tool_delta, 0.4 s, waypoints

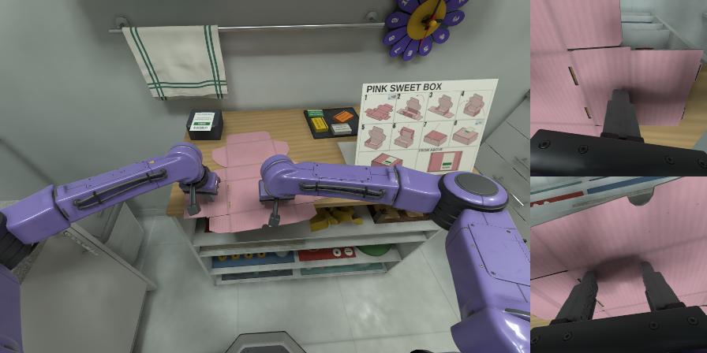R 28 571 398, -3 93 36, -100 0 -7, 60. L -169 572 407, 9 97 23, -99 7 11, 0. Base. Camera 1440, 0 76 65, 100 0 0

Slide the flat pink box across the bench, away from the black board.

R508503503500502500500 L507504504500502500500 B500500500
